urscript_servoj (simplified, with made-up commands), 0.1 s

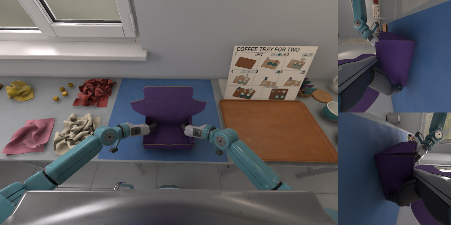R joints 5 23 -31 98 43 -33 -86, 443 -108 808, 71 0 -70, 2 100 1, 3, tips 14 38 124, 19 56 125, 3 56 125. L joints 12 33 -40 95 62 -26 -92, 445 116 813, 70 -10 -71, 6 99 -8, 35, tips 16 -32 124, 21 -85 126, 4 -79 125. Torso joints 382. Base. Head 0 56. Camera 112 -1 1426, 56 0 -83, 0 -100 0
right: servoj([0.0818, 0.4035, -0.5328, 1.7083, 0.7500, -0.5771, -1.5093])
right: rq_move(247)
right: set_thumb([0.014, 0.038, 0.124])
right: set_index([0.019, 0.056, 0.125])
right: set_middle([0.003, 0.056, 0.125])
left: servoj([0.2038, 0.5751, -0.6964, 1.6653, 1.0905, -0.4566, -1.6135])
left: rq_move(162)
left: set_thumb([0.016, -0.032, 0.124])
left: set_index([0.021, -0.085, 0.126])
left: set_middle([0.004, -0.079, 0.125])
set_torso([0.382])
set_base([0.000, 0.000, 0.0000])
set_head([-0.0001, 0.9805])

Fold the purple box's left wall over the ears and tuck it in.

right: servoj([0.0857, 0.4051, -0.5429, 1.6840, 0.7629, -0.5503, -1.5318])
right: rq_move(255)
right: set_thumb([0.019, 0.070, 0.108])
right: set_index([0.020, 0.036, 0.116])
right: set_middle([0.004, 0.045, 0.119])
left: servoj([0.1941, 0.5585, -0.7006, 1.6436, 1.0536, -0.4329, -1.6341])
left: rq_move(171)
left: set_thumb([0.015, -0.035, 0.124])
left: set_middle([0.004, -0.078, 0.125])
set_torso([0.381])
set_base([0.000, 0.000, -0.0001])
